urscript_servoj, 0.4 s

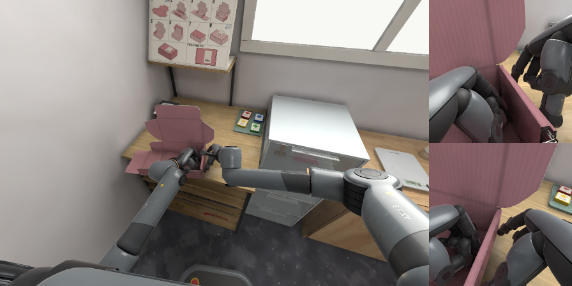R joints 59 32 -88 93 19 -46 113, 570 98 779, -2 44 -90, 100 -1 -3, 63, tips 21 -10 122, 28 96 126, 6 44 75, -13 40 67. L joints -5 14 -16 106 21 -36 27, 571 140 763, 28 -52 -81, -96 -11 -26, 0, tips 24 -44 81, 23 -39 120, 6 -44 75, -13 -40 67. Torso joints 622. Base. Camera 127 10 1377, 68 9 -73, 13 -99 0
servoj([1.0249, 0.5547, -1.5423, 1.6194, 0.3246, -0.8074, 1.9746]) # right
rq_move(87) # right
set_thumb([0.021, -0.010, 0.122]) # right
set_index([0.028, 0.096, 0.126]) # right
set_middle([0.006, 0.044, 0.075]) # right
set_ring([-0.013, 0.040, 0.067]) # right
servoj([-0.0875, 0.2452, -0.2870, 1.8416, 0.3632, -0.6317, 0.4793]) # left
rq_move(255) # left
set_thumb([0.024, -0.044, 0.081]) # left
set_index([0.023, -0.039, 0.120]) # left
set_middle([0.006, -0.044, 0.075]) # left
set_ring([-0.013, -0.040, 0.067]) # left
set_torso([0.622])
set_base([0.000, 0.000, 0.0000])

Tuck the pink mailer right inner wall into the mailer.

servoj([1.0379, 0.6724, -1.5438, 1.7916, 0.3468, -0.8465, 1.9440]) # right
rq_move(75) # right
set_index([0.029, 0.105, 0.124]) # right
servoj([-0.0850, 0.2572, -0.2976, 1.8132, 0.4068, -0.6007, 0.4592]) # left
set_thumb([0.024, -0.044, 0.080]) # left
set_index([0.023, -0.034, 0.117]) # left
set_torso([0.621])
set_base([0.000, 0.000, 0.0002])
